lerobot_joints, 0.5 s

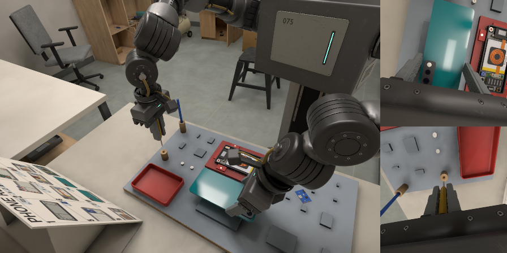R joints 117 4 -129 66 -66 39 42, 635 -136 125, 0 0 -100, 95 32 0, 14. L joints 99 32 -99 91 -58 14 -101, 606 137 73, 12 -45 -88, -96 -27 0, 81. Torso joints 628. Camera 849 308 552, -45 -61 -65, -74 66 -10
{"right_j1.pos": 116.7, "right_j2.pos": 3.6, "right_j3.pos": -129.1, "right_j4.pos": 65.7, "right_j5.pos": -66.2, "right_j6.pos": 39.5, "right_j7.pos": 42.4, "right_grip.pos": 12, "left_j1.pos": 98.8, "left_j2.pos": 32.2, "left_j3.pos": -99.2, "left_j4.pos": 90.8, "left_j5.pos": -57.7, "left_j6.pos": 14.2, "left_j7.pos": -100.9, "left_grip.pos": 73, "t1.pos": 628.1}

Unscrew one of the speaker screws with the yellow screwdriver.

{"right_j1.pos": 116.7, "right_j2.pos": 3.6, "right_j3.pos": -129.1, "right_j4.pos": 65.8, "right_j5.pos": -66.2, "right_j6.pos": 39.4, "right_j7.pos": 42.4, "right_grip.pos": 0, "left_j1.pos": 96.9, "left_j2.pos": 29.7, "left_j3.pos": -101.3, "left_j4.pos": 81.3, "left_j5.pos": -56.1, "left_j6.pos": 16.6, "left_j7.pos": -107.2, "left_grip.pos": 64, "t1.pos": 628.1}
